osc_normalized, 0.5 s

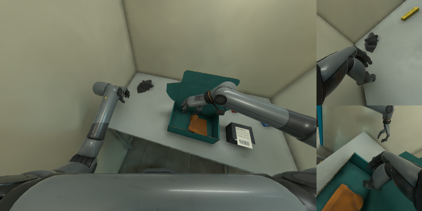R 452 -186 158, 0 0 -100, 30 96 0, 36, tips 17 21 123, 26 73 124, 6 73 125, -15 73 121. L 597 235 104, 0 -1 -100, -96 29 0, 33, tips 17 -22 123, 26 -72 124, 6 -72 124, -15 -72 121. Base. Head 0 54. Camera 123 0 684, 58 0 -81, 0 -100 0

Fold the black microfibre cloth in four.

[0.000, 0.000, 0.000, 0.000, 0.000, 0.000, 0.25, 0.000, 0.000, 0.000, 0.000, 0.000, 0.000, 0.000, 0.000, 0.000, 0.000, 0.000, 0.000, 0.512, -0.196, -0.107, 0.000, 0.000, 0.000, 0.30, 0.000, 0.000, 0.000, 0.000, 0.000, 0.000, 0.000, 0.000, 0.000, 0.000, 0.000, 0.000, 0.000, 0.000, 0.000, 0.000, 0.000]
